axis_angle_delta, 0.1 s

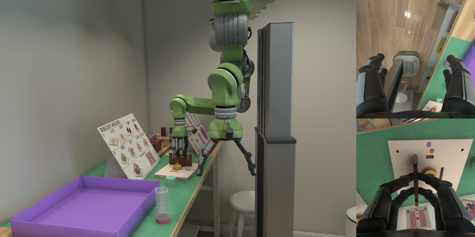R 301 -126 76, 1 3 -100, 32 95 3, 2, tips 18 -8 145, 18 10 146, -18 10 146, -18 -8 146. L 131 494 209, 0 0 -100, 100 1 0, 126, tips 18 74 147, 18 -74 147, -18 -74 147, -18 74 147. Base. Camera 202 1328 496, 7 -98 -16, -100 -7 -3

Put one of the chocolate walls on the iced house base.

right position: 0.0 0.0 -0.5; rotation: 0.26 -0.92 -0.30 0.1; gripper: 0.0; thumb: 0.0 1.9 -1.1; index: 0.0 -3.1 -1.9; middle: 0.0 -3.1 -1.9; ring: 0.0 3.0 -1.8
left position: 0.0 0.0 0.0; rotation: 0.81 0.58 -0.02 0.1
base: 0.0 0.0 0.0
